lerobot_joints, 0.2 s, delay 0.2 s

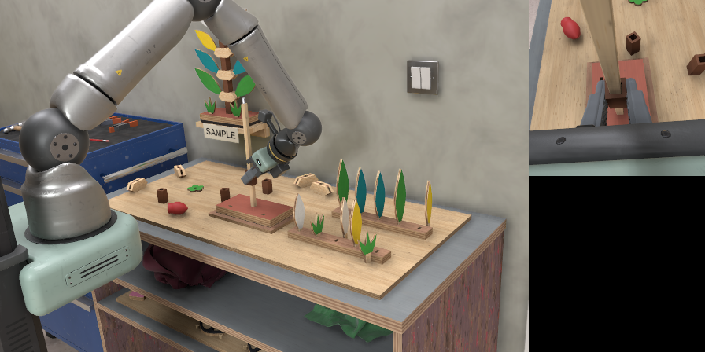R joints 13 49 -11 104 59 70 25, 516 -14 114, -1 77 -64, 100 1 0, 19. Torso joints 559. Base. Camera -467 -944 593, 70 63 -33, 65 -76 -8
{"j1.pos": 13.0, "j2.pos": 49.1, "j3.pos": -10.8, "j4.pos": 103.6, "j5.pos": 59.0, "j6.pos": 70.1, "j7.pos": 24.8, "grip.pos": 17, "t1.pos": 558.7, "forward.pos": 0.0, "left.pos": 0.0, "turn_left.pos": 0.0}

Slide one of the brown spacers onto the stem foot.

{"j1.pos": 14.1, "j2.pos": 56.2, "j3.pos": -9.2, "j4.pos": 101.3, "j5.pos": 61.1, "j6.pos": 66.7, "j7.pos": 20.6, "grip.pos": 0, "t1.pos": 558.7, "forward.pos": 0.0, "left.pos": 0.0, "turn_left.pos": 0.0}
